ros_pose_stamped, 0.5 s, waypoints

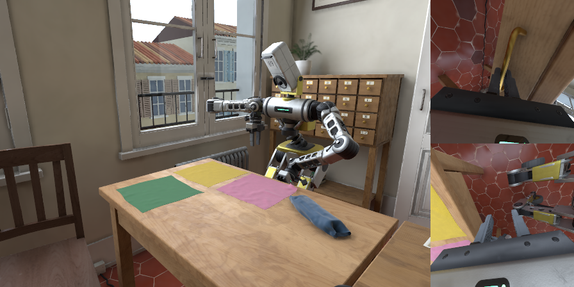R 256 -78 843, 0 0 -100, -100 0 0, 40. L 385 165 642, 81 0 -59, 59 0 81, 10. Base. Camera 1414 860 1210, -65 -72 -24, -74 67 -1
right_pose: {position: {x: 0.2556, y: -0.0784, z: 0.8433}, orientation: {x: -0.708, y: 0.706, z: 0.001, w: 0.001}}
right_gripper: {position: 0.0398}
left_pose: {position: {x: 0.3854, y: 0.1647, z: 0.6420}, orientation: {x: 0.629, y: 0.631, z: 0.321, w: 0.321}}
left_gripper: {position: 0.0098}
base: {forward: 0.0000, left: 0.0000, turn_left: 0.000}

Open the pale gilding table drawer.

right_pose: {position: {x: 0.2552, y: -0.0786, z: 0.8434}, orientation: {x: -0.708, y: 0.706, z: 0.001, w: 0.002}}
left_pose: {position: {x: 0.2705, y: 0.1644, z: 0.6461}, orientation: {x: 0.695, y: 0.696, z: 0.129, w: 0.128}}
left_gripper: {position: 0.0005}
